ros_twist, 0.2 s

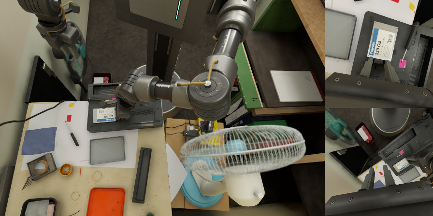R 373 -238 987, 0 0 -100, 0 100 0, 25. L 464 -51 775, 15 -31 -94, -90 -44 0, 33. Base. Camera 681 157 1529, -38 -3 -92, -32 94 10

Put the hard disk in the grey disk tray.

right_twist: {linear: {x: 0.000, y: 0.000, z: 0.000}, angular: {x: 0.00, y: 0.00, z: 0.00}}
right_gripper: {position: 0.025}
left_twist: {linear: {x: 0.000, y: -0.001, z: -0.002}, angular: {x: 0.00, y: 0.00, z: 0.00}}
left_gripper: {position: 0.014}
cmd_vel: {linear: {x: 0.000, y: 0.000}, angular: {z: 0.00}}
